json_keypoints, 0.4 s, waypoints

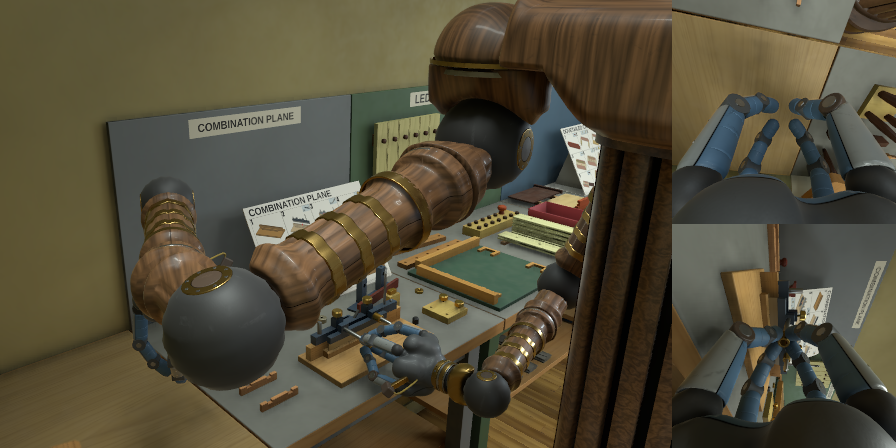R 403 161 67, 99 13 -8, 15 -69 70, 12, tips 0 -16 178, 16 0 178, 0 16 179, -16 -1 178. L 398 572 170, 0 0 -100, -47 -88 0, 28, tips 0 23 179, 24 0 178, 0 -24 179, -24 0 179. Base. Camera -451 874 728, 76 -55 -33, -58 -81 1
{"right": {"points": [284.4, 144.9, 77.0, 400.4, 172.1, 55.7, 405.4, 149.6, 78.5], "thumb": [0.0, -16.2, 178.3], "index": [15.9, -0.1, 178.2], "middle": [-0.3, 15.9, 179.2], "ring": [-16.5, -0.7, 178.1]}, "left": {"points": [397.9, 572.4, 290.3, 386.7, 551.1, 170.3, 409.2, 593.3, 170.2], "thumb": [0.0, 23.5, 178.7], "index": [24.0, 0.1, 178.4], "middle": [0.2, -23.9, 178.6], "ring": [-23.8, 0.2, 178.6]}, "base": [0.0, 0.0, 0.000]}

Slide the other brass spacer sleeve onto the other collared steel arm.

{"right": {"points": [290.4, 148.5, 77.0, 407.6, 170.4, 59.9, 410.5, 156.5, 74.0], "thumb": [0.0, -8.7, 174.2], "index": [5.5, -0.3, 172.7], "middle": [-0.2, 4.7, 173.6], "ring": [-6.4, -1.4, 173.0]}, "left": {"points": [397.9, 572.4, 290.3, 381.4, 541.2, 170.3, 414.5, 603.2, 170.2], "thumb": [0.0, 36.9, 178.7], "index": [37.3, 0.1, 178.5], "middle": [0.2, -37.2, 178.6], "ring": [-37.2, 0.2, 178.6]}, "base": [0.2, 0.1, 0.000]}
